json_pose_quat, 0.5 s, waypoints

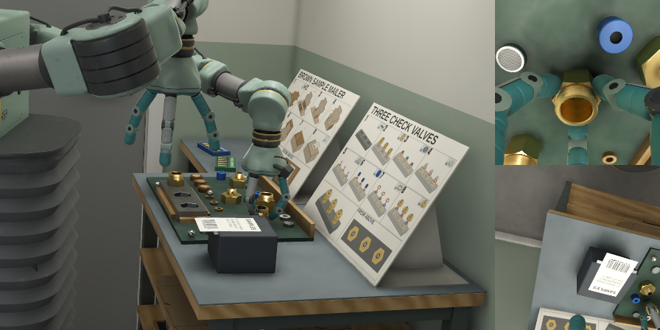R 403 -136 256, 0 0 -100, 0 100 0, 142, tips 0 -82 147, 71 41 147, -71 41 147. L 575 229 36, 0 0 -100, -52 -86 0, 31, tips 0 22 147, 20 -12 147, -21 -12 146. Base. Camera 502 -1451 572, 2 97 -25, 100 0 7
{"right": {"position": [0.403, -0.136, 0.256], "rotation": [0.002, -0.001, -1.000, 0.000], "gripper": 0.142, "thumb": [0.000, -0.082, 0.147], "index": [0.071, 0.041, 0.147], "middle": [-0.071, 0.041, 0.147]}, "left": {"position": [0.575, 0.229, 0.036], "rotation": [0.002, 0.963, -0.268, 0.000], "gripper": 0.031, "thumb": [0.000, 0.022, 0.147], "index": [0.020, -0.012, 0.147], "middle": [-0.021, -0.012, 0.146]}, "base": [0.000, 0.000, 0.000]}

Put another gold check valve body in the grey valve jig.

{"right": {"position": [0.403, -0.135, 0.256], "rotation": [0.001, -0.002, -1.000, 0.000]}, "left": {"position": [0.570, 0.232, 0.054], "rotation": [0.000, 0.965, -0.264, -0.001], "gripper": 0.014, "thumb": [0.000, -0.003, 0.132], "index": [-0.011, 0.006, 0.125], "middle": [0.009, 0.006, 0.126]}}
